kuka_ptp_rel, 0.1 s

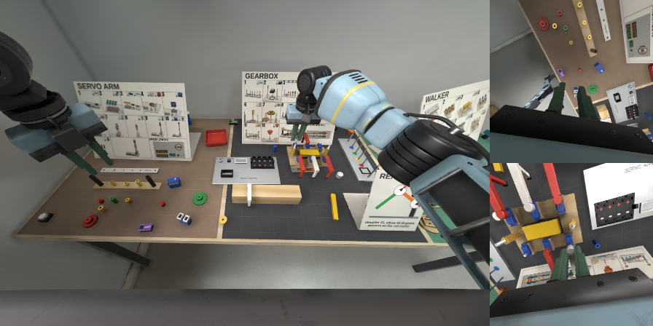R joints 109 15 -76 44 76 -93 28, 677 -199 899, 0 0 -100, 2 100 0, 13. L joints 118 66 -73 117 99 -105 -75, 431 327 1026, 0 -1 -100, 80 -60 1, 24. Torso joints 404. Base. Head 0 49. Camera 193 0 1305, 66 0 -76, 0 -100 0

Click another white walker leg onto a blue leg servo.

R: PTP_REL {A1 -0.35, A2 -0.10, A3 -0.02, A4 -0.15, A5 -0.16, A6 0.35, A7 -0.26}
R: GRIP(6.0)
